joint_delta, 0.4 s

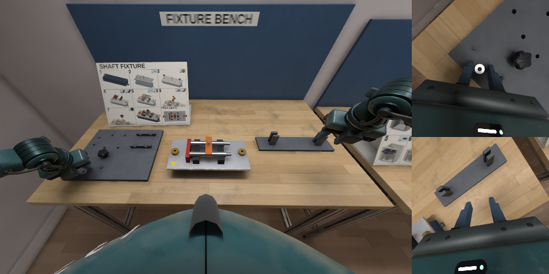R joints 71 83 -68 122 -112 83 63, 431 -398 152, 37 -17 -91, -40 -92 1, 38. L joints 65 88 -90 115 -127 60 76, 399 466 15, 33 23 -91, 57 -82 0, 33. Torso joints 423. Base. Head 0 46. Camera 110 0 489, 70 0 -72, 0 -100 0

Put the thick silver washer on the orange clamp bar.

L500500500500500500500467 E500500
